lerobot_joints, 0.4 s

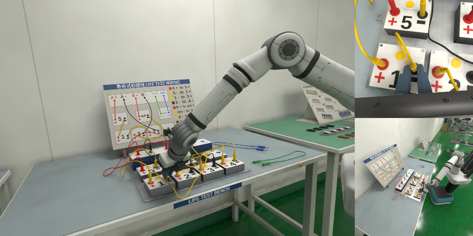R joints -33 52 82 -53 34 93, 709 306 64, 54 -18 -82, -30 -95 1, 11. Torso joints 511. Base. Camera 225 874 421, 58 -79 -19, -81 -58 -7
{"j1.pos": -33.3, "j2.pos": 52.1, "j3.pos": 82.0, "j4.pos": -52.8, "j5.pos": 34.4, "j6.pos": 92.6, "grip.pos": 10, "t1.pos": 511.4, "forward.pos": 0.0, "left.pos": 0.0, "turn_left.pos": 0.0}

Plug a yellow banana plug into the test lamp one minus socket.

{"j1.pos": -33.3, "j2.pos": 52.1, "j3.pos": 82.0, "j4.pos": -52.8, "j5.pos": 34.4, "j6.pos": 92.5, "grip.pos": 21, "t1.pos": 511.6, "forward.pos": 0.0, "left.pos": 0.0, "turn_left.pos": 0.0}
